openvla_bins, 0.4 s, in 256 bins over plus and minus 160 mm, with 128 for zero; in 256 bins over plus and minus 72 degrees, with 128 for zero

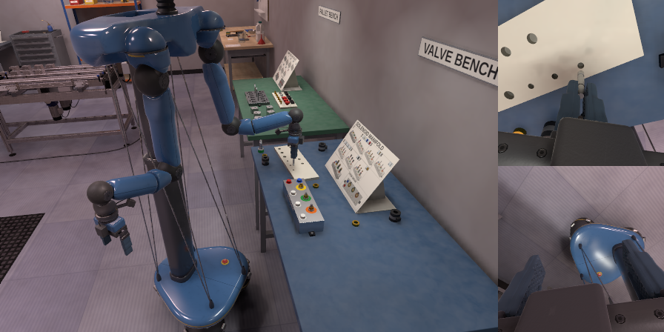R -454 274 1135, 3 85 52, -88 -23 42, 94. L 236 -56 1726, 3 85 52, -37 49 -79, 9. Base. Camera 959, -3 -86 -52

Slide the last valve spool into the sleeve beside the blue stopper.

128 128 128 128 128 128 255 129 127 114 128 128 128 0 128 128 128
